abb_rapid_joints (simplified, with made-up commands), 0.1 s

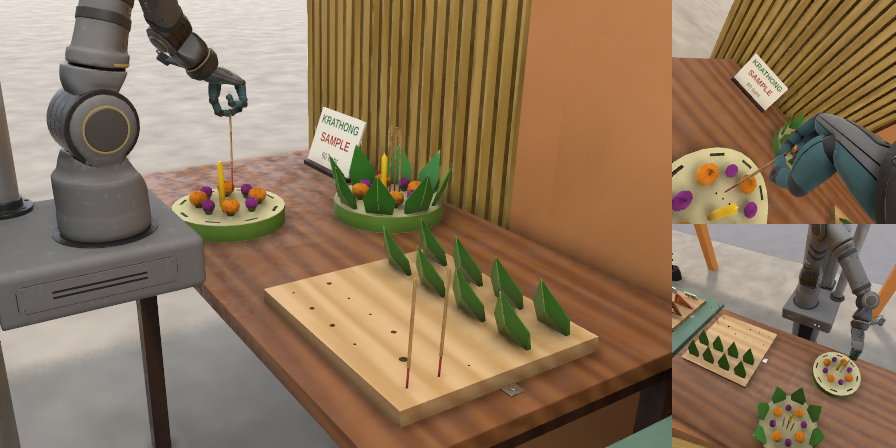R joints -6 11 49 121 111 -40 -80, 386 294 190, 10 5 -99, 99 8 10, 0, tips 15 31 90, 16 45 93, 6 37 58. Torso joints 558. Base. Camera -148 -1013 507, 48 80 -36, 86 -51 0
MoveAbsJ [-5.9,10.8,49.0,120.7,111.1,-39.7,-80.4], v10, fine, tool0;
g_MoveTo 0.0;
Set_thumb [14.5,31.3,90.5];
Set_index [15.6,44.6,92.7];
Set_middle [5.6,36.9,57.6];
Set_torso [558.2];
Set_base [0.0,0.0,0.0];

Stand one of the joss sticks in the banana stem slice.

MoveAbsJ [-7.3,12.9,48.5,120.5,108.3,-40.7,-77.6], v100, fine, tool0;
Set_thumb [15.4,33.1,89.8];
Set_index [15.8,42.2,91.6];
Set_middle [5.5,36.9,57.5];
Set_base [-0.1,0.1,0.0];
